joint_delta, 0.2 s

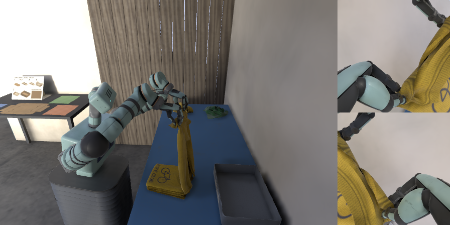R joints 135 57 -73 94 109 -98 88, 556 -61 439, 30 0 -95, 94 18 30, 2, tips 12 27 105, 18 40 105, 2 42 106. L joints 113 51 -39 96 107 -126 92, 558 94 439, 30 0 -95, -93 20 -30, 0, tips 14 -28 104, 18 -41 105, 3 -41 105. Torso joints 165. Base. Camera 692 -826 848, -21 88 -42, 98 22 -2

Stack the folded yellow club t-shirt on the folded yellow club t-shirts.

R504519492554529489542498t506538480i496475484m503485490 L499530480556552492555499t504463480i496526484m501512492 B500500500
